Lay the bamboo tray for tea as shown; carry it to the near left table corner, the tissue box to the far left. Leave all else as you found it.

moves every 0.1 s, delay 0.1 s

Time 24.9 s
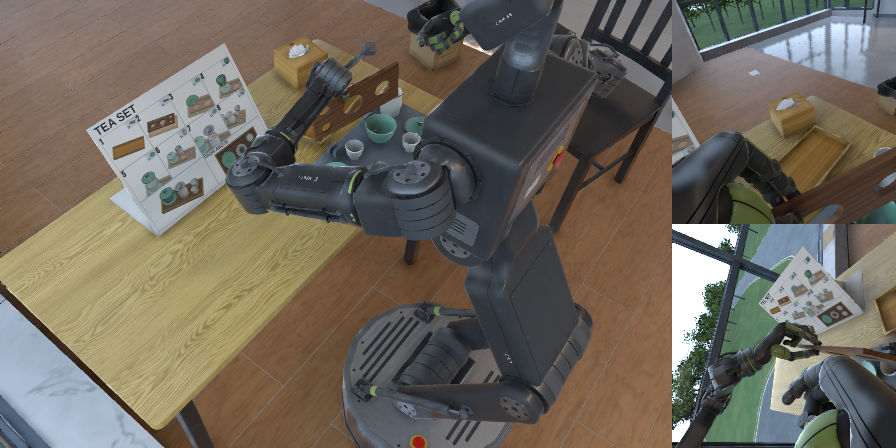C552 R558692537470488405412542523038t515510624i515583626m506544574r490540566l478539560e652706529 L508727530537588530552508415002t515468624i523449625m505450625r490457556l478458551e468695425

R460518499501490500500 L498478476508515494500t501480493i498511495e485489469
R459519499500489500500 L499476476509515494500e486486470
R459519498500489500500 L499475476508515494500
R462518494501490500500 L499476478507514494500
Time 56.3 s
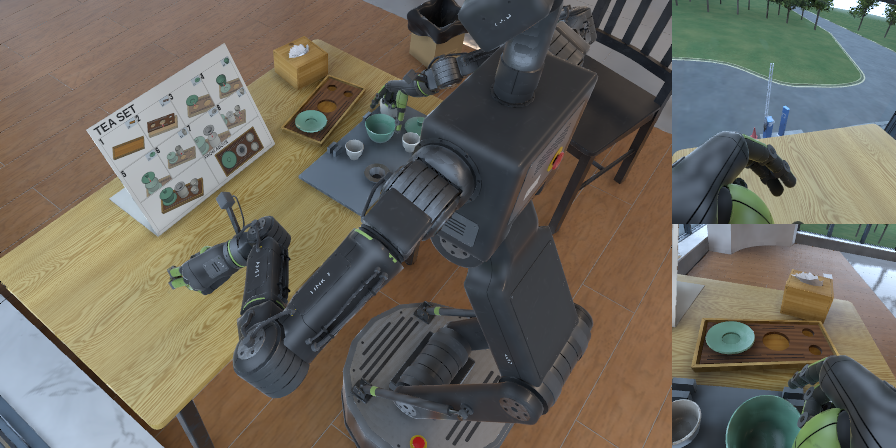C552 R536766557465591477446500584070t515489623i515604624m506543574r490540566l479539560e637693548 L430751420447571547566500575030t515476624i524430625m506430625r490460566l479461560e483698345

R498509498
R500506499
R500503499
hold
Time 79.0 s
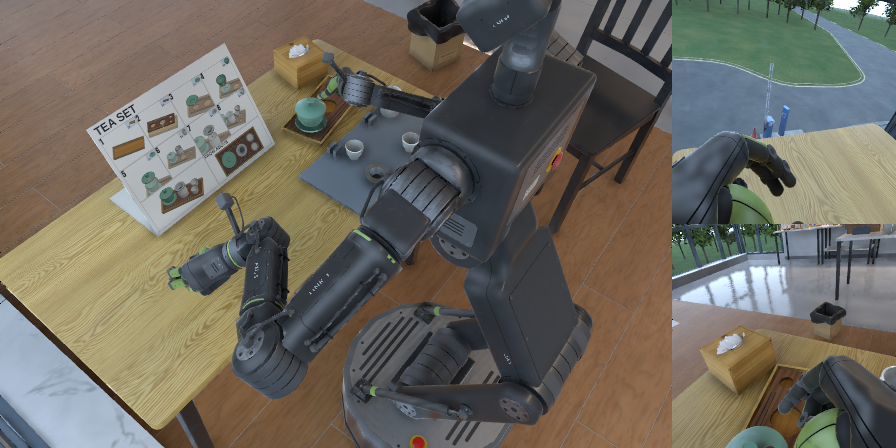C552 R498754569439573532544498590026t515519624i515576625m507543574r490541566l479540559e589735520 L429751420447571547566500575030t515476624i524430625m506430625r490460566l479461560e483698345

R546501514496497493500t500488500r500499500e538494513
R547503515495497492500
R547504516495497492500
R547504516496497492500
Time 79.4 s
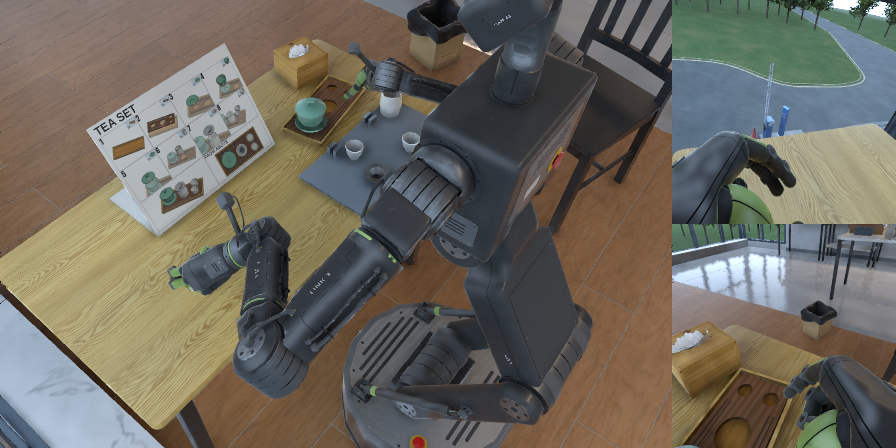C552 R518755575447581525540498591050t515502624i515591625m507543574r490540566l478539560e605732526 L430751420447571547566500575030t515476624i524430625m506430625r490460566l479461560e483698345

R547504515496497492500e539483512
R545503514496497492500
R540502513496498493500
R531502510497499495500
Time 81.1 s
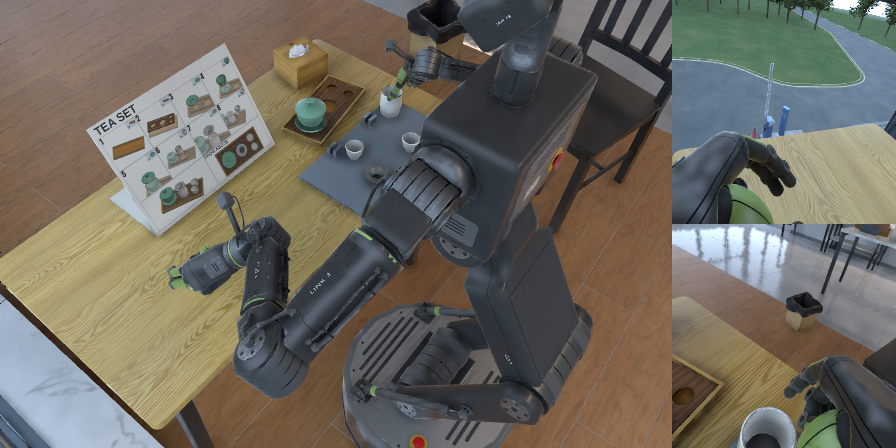C552 R545763585460591515535500594050t515502624i515591625m507543574r490540566l478539560e629723531 L429751420447571547566500575030t515476624i524430625m506430625r490460566l479461560e483698345

R499511500e498501500
R499506501
R499503500
hold
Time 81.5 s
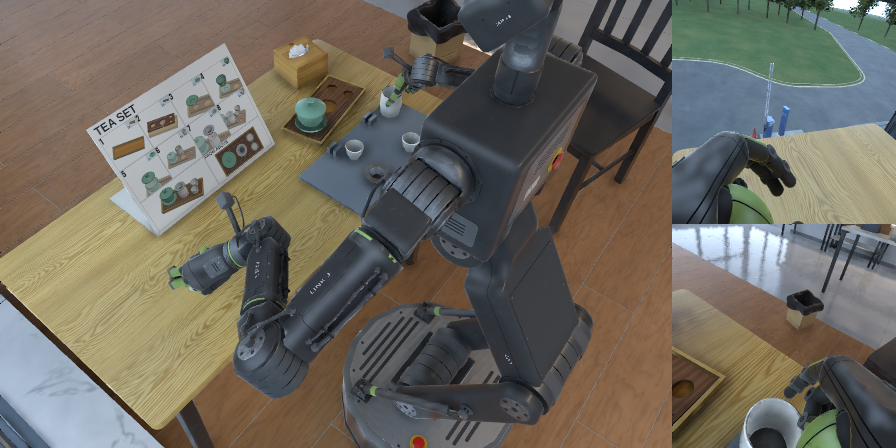C552 R544768585460591515535500594050t515502624i515591625m507543574r490540566l478539560e628724530 L429751420447571547566500575030t515476624i524430625m506430625r490460566l479461560e483698345

hold
R501499500
hold
Rt500506500i500494500
hold
Rt500506500i500494500
Rt500505500i500494500
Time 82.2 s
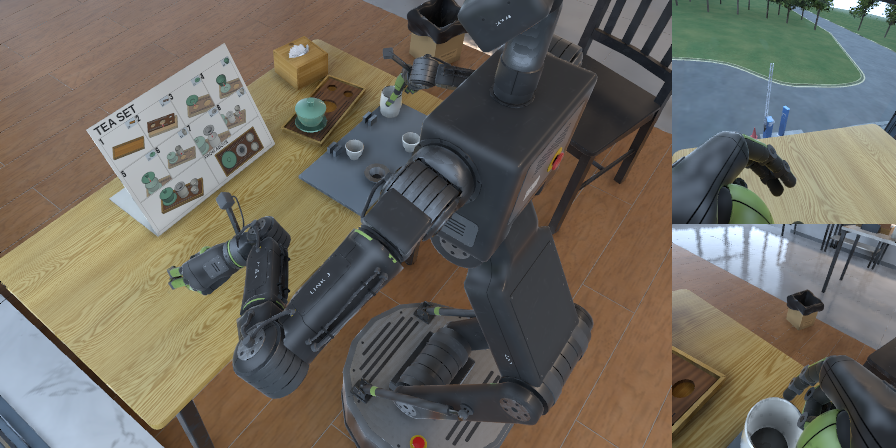C552 R544768585460591515535500594044t515506624i516587625m507543574r490540566l478539560e628724530 L429751420447571547566500575030t515476624i524430625m506430625r490460566l479461560e483698345

Rt500505500i500494500
Rt500505500i500495500
Rt500499500i499500500
Rt500504500i500495500r500500499
Rt500510499i500489499m500500497r500500497l501501498
Rt500515499i501485499
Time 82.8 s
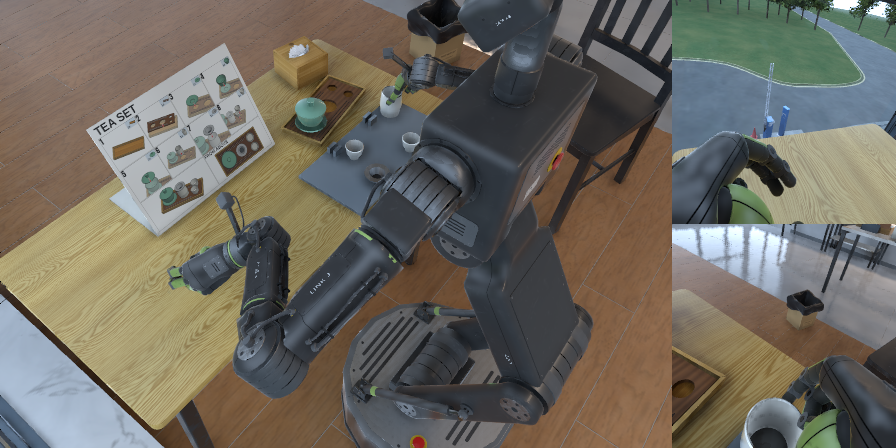C552 R544768585460591515535500594037t515510624i515582625m507543574r490540566l478539560e628724530 L429751420447571547566500575030t515476624i524430625m506430625r490460566l479461560e483698345

Rt501514499m500500497r500500497l501501497
Rt501516498i502484498m500500497r500500497l501500497
Rm500500497
Rm500500497r500500497l500500498
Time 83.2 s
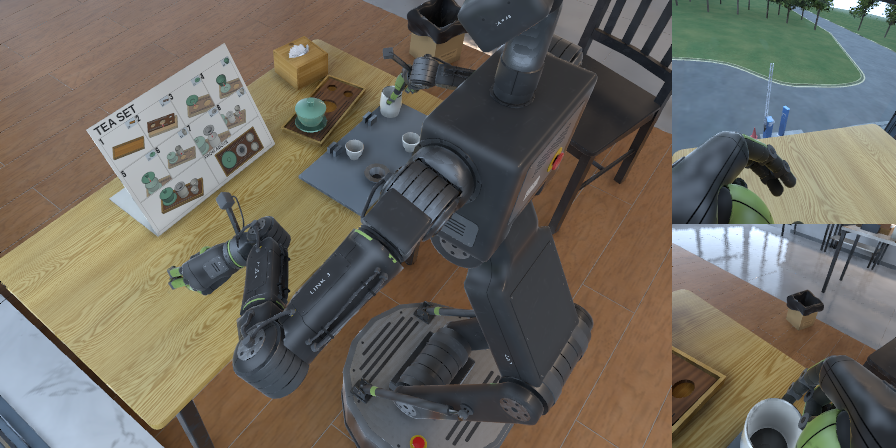C552 R544768585460591515535500594035t515512624i515580625m507543571r490540562l479540556e628724530 L429751420447571547566500575030t515476624i524430625m506430625r490460566l479461560e483698345

Rt501515499m500500497r500500497l500500498
hold
Rm500500497r500501497l500501498
R500499499
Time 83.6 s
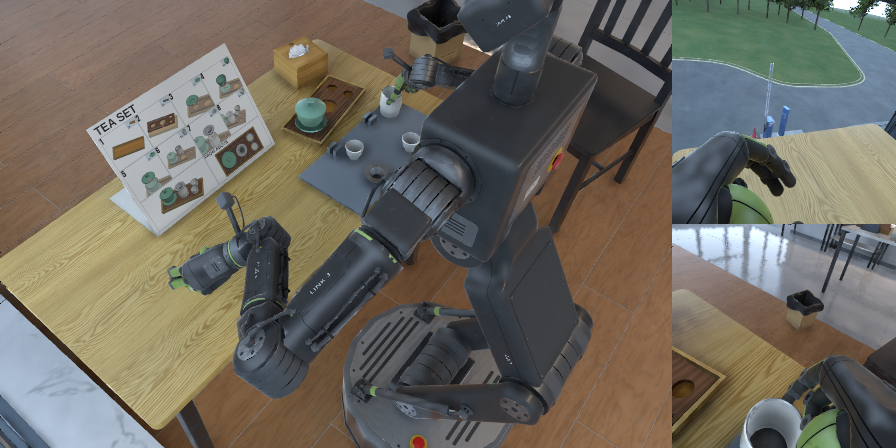C552 R544768585460591515535500594035t515512624i515580625m507543567r490540559l479540554e628724530 L429751420447571547566500575030t515476624i524430625m506430625r490460566l479461560e483698345

hold
R500500499i501485498m500501498r500501499l500501498
hold
hold
R500497499m500501499r500501499
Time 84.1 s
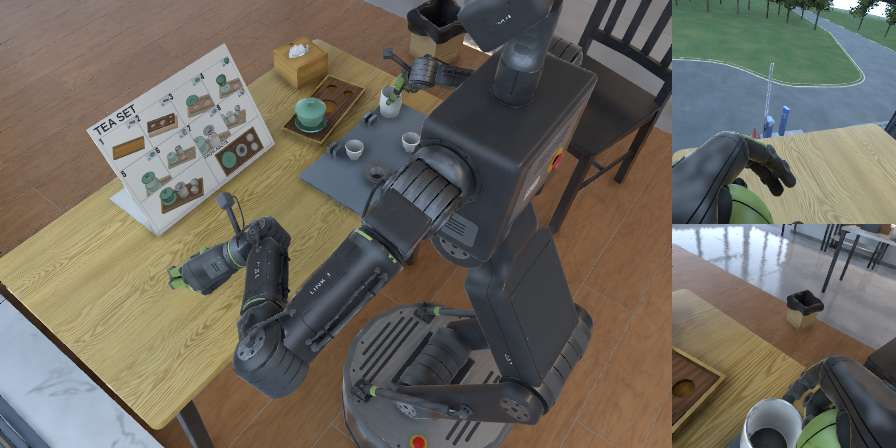C552 R544768585460590515535500594035t515512625i515580625m507544563r490541557l478541551e628724530 L429751420447571547566500575030t515476624i524430625m506430625r490460566l479461560e483698345

R500494500
R497487501500499500500
R493482501500497500500
R484481502500495500500
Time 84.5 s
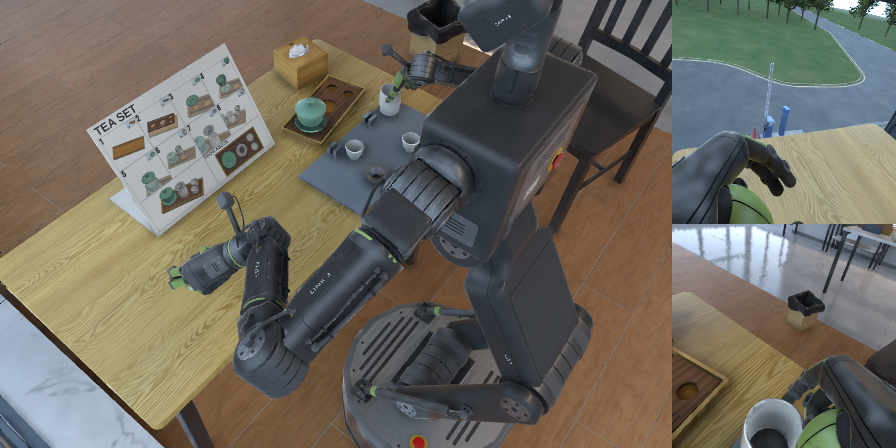C552 R543764585460591514534500594036t515512625i515580625m507545563r490542556l478541551e628724531 L429751420447571547566500575030t515476624i524430625m506430625r490460566l479461560e483698345

R473484504500493500500
R461490505500489500500
R453496505500487500500
R450499506500487500500e462500509
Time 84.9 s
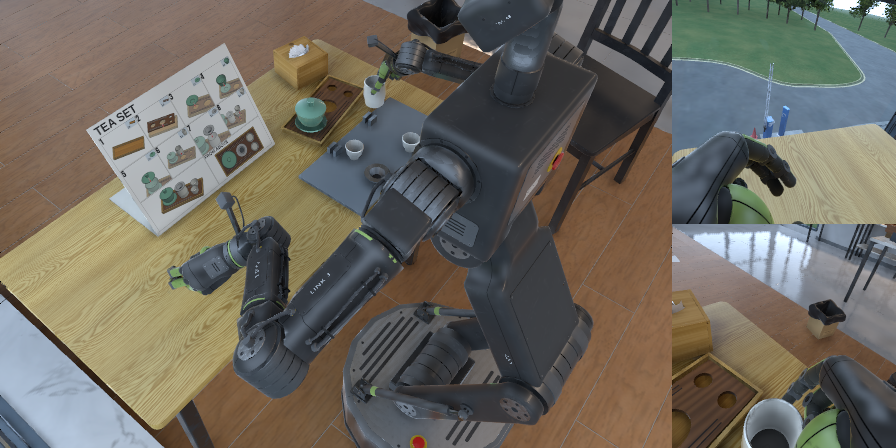C552 R529760586459591508521500598036t515512625i515580625m507545563r490542556l478541551e619724534 L429751420447571547566500575030t515476624i524430625m506430625r490460566l479461560e483698345

R451499506500487500500e463497509
R453499506501487501500e463496507
R457501504501488501500
R466504503500490501500
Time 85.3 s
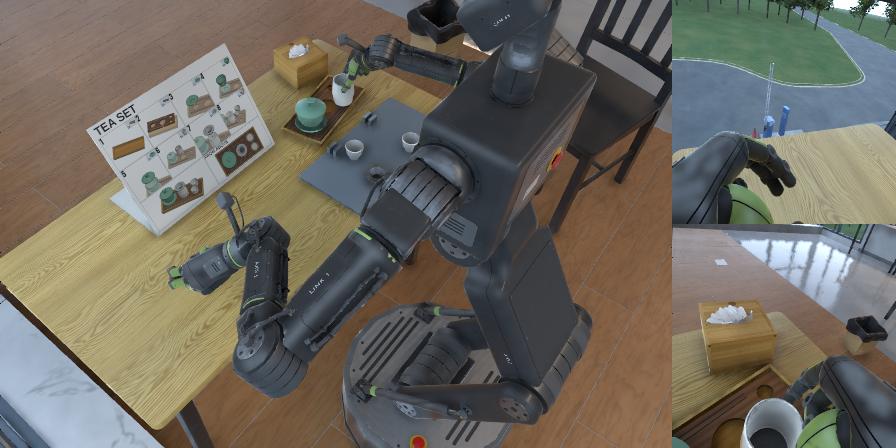C552 R507760588458591500501500600036t515512625i515580625m507545563r490542556l478541551e602723538 L429751420447571547566500575030t515476624i524430625m506430625r490460566l479461560e483698345

R477506503500493501500
R488506502
R497505500500499500500
hold
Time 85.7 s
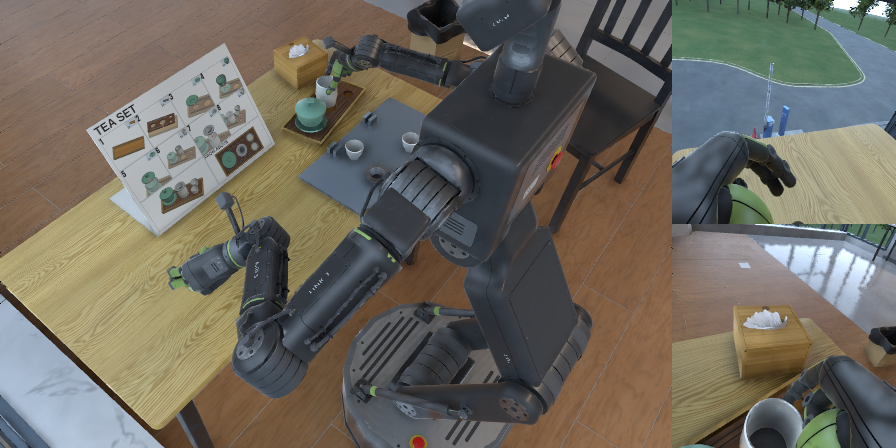C552 R498763589458591496493501600036t515512625i515580625m507545563r490542556l478541551e592722538 L429751420447571547566500575030t515476624i524430625m506430625r490460566l479461560e483698345

R501500500
hold
hold
R501500500
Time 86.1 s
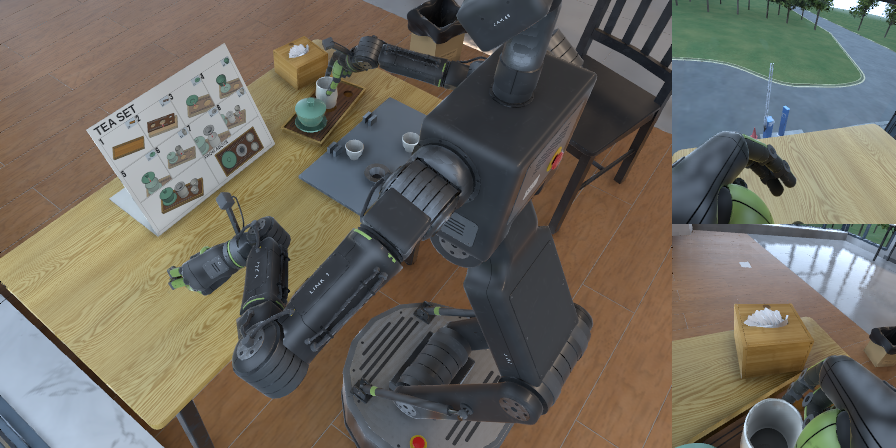C552 R498764589458591496493501600036t515512625i515580625m507545563r490542556l478541551e592722537 L429751420447571547566500575030t515476624i524430625m506430625r490460566l479461560e483698345

R501502501
R501505502
R501507502
R501507502
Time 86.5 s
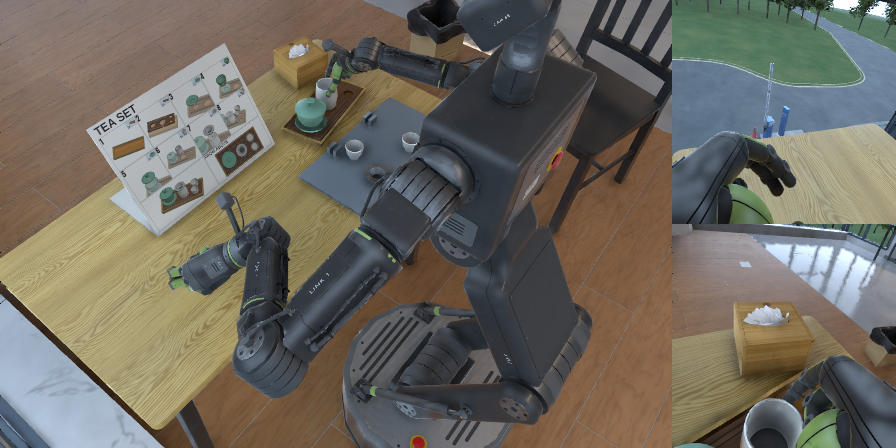C552 R498766590458591496493501600036t515512625i515580625m507545563r490542556l478541551e592722537 L429751420447571547566500575030t515476624i524430625m506430625r490460566l479461560e483698345

R501506501
R501505500
R502504499
R501502499
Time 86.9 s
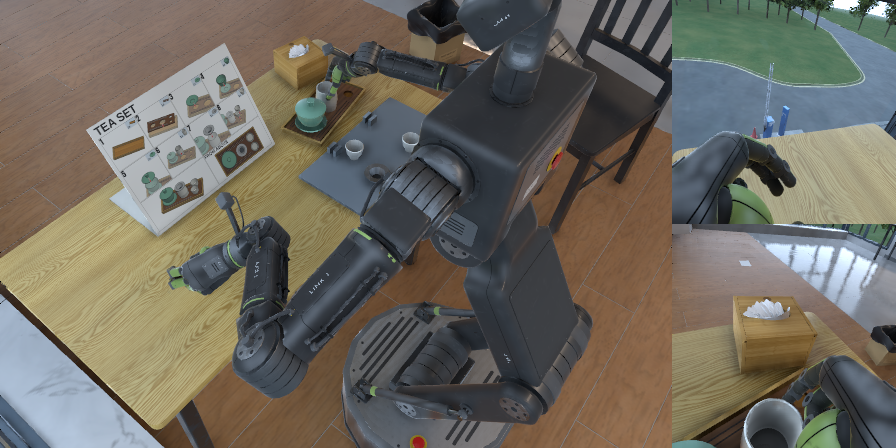C552 R498769590458591496493501600036t515512625i515580625m507545563r490542556l478541551e591723536 L429751420447571547566500575030t515476624i524430625m506430625r490460566l479461560e483698345

R501501500
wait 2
R501501500t501512499i501489499r500501500
Rt500504500i500496500
Rt500499500i500501500r500499500
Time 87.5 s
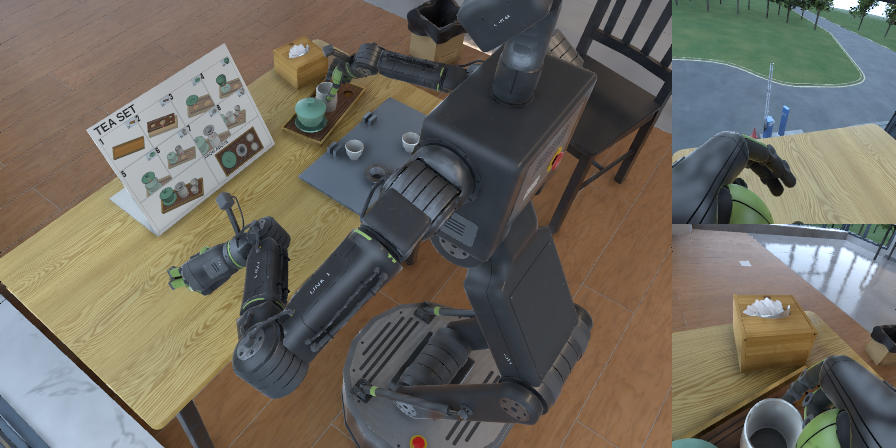C552 R498769590458591496493501600037t515511625i515580625m507545563r490543556l478541551e591723536 L429751420447571547566500575030t515476624i524430625m506430625r490460566l479461560e483698345

Rt500497500i500503500r500499500
Rt500495500i500505500
Rt500492500i500509500m500499505r500499504l500499503
Rt500495500i500507500m500499506
Ri500504500m500500506r500499507l501498506
